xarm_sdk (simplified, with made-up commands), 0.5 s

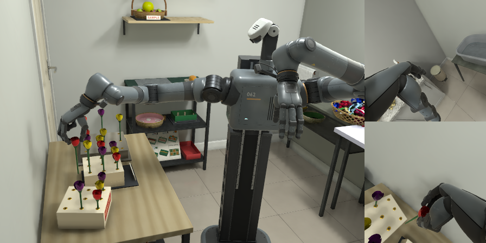R 361 -747 279, 0 0 -100, 39 -92 0, 28, tips 18 23 124, 25 68 125, 6 68 124, -14 43 57. L 526 -53 431, 0 0 -100, -100 0 0, 96, tips 17 13 122, 29 -106 123, 6 -107 125, -18 -107 121. Base. Camera 1461 -362 828, -92 1 -39, -1 100 4
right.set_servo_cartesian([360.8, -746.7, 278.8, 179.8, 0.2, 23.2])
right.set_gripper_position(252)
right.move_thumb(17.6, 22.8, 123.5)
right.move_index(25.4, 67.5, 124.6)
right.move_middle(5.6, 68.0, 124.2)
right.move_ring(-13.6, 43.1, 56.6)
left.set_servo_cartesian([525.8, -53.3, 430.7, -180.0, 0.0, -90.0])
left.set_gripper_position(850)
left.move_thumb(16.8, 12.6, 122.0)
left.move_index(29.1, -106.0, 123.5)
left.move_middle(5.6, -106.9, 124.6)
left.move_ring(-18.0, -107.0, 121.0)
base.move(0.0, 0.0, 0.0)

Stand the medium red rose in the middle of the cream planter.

right.set_servo_cartesian([433.2, -707.1, 260.4, 179.6, -0.4, 23.9])
right.set_gripper_position(123)
right.move_thumb(18.7, 32.7, 121.5)
right.move_index(25.4, 62.6, 123.6)
right.move_middle(5.6, 63.3, 122.6)
right.move_ring(-13.5, 43.2, 56.7)
left.set_servo_cartesian([526.0, -53.0, 430.4, -180.0, 0.0, -90.0])
